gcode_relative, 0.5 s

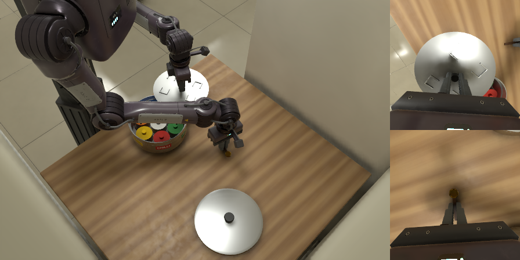R 466 -35 875, -1 0 -100, -67 -75 0, 7. L 266 92 984, 0 0 -100, 54 -84 0, 17. Base. Camera 590 -716 2016, -18 52 -84, 95 32 0

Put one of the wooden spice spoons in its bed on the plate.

T1 G91 G1 X-3.3 Y-5.4 Z53.9 A0.1 B-0.1 C-1.2 S0.0
T2 G91 G1 X-24.2 Y-76.1 Z3.0 A0.2 B-0.1 C-19.8 S0.0
